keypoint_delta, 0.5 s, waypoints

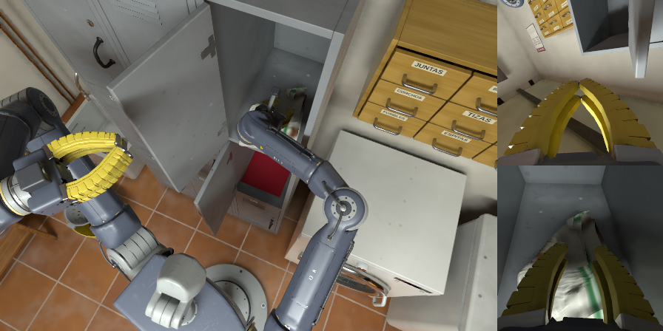R 107 968 630, 44 60 66, 83 1 -56, 43. L -207 466 234, 89 -3 46, -46 -17 87, 0. Camera 2229, -1 92 39, 100 1 0

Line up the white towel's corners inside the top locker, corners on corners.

R502514506522496493504497493 L500500500498499504502501496
